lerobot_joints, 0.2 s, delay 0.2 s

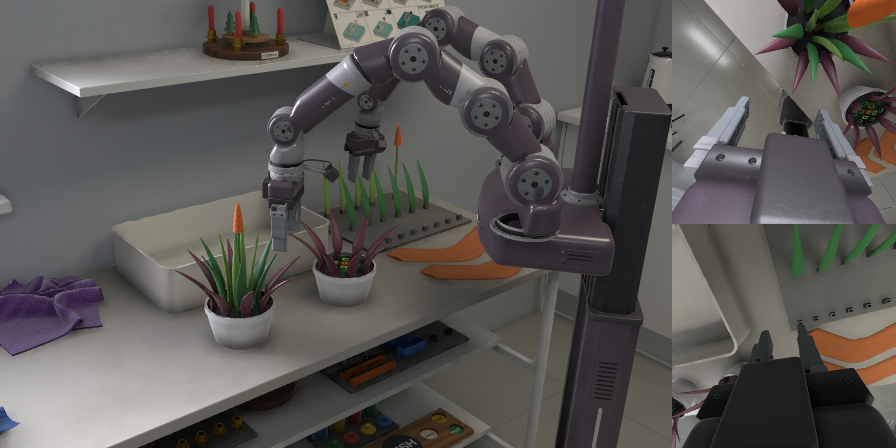R joints 20 28 30 86 -7 27 30, 479 -356 212, 13 -11 -99, -70 -72 -1, 37. L joints 6 38 6 86 0 50 -6, 523 237 284, 0 0 -100, 0 -100 0, 94. Torso joints 794. Base. Camera 144 1649 922, 18 -90 -39, -98 -20 2
{"right_j1.pos": 20.3, "right_j2.pos": 28.3, "right_j3.pos": 29.6, "right_j4.pos": 86.3, "right_j5.pos": -7.0, "right_j6.pos": 27.0, "right_j7.pos": 29.9, "right_grip.pos": 39, "left_j1.pos": 6.0, "left_j2.pos": 38.0, "left_j3.pos": 5.7, "left_j4.pos": 85.8, "left_j5.pos": 0.0, "left_j6.pos": 50.5, "left_j7.pos": -6.0, "left_grip.pos": 100, "t1.pos": 794.4, "forward.pos": 0.0, "left.pos": 0.0, "turn_left.pos": 0.0}

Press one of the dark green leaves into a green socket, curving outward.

{"right_j1.pos": 28.1, "right_j2.pos": 38.1, "right_j3.pos": 27.2, "right_j4.pos": 77.2, "right_j5.pos": -5.0, "right_j6.pos": 25.9, "right_j7.pos": 16.1, "right_grip.pos": 39, "left_j1.pos": 6.1, "left_j2.pos": 38.0, "left_j3.pos": 5.7, "left_j4.pos": 85.8, "left_j5.pos": 0.0, "left_j6.pos": 50.5, "left_j7.pos": -6.1, "left_grip.pos": 100, "t1.pos": 794.4, "forward.pos": 0.1, "left.pos": 0.0, "turn_left.pos": 0.0}
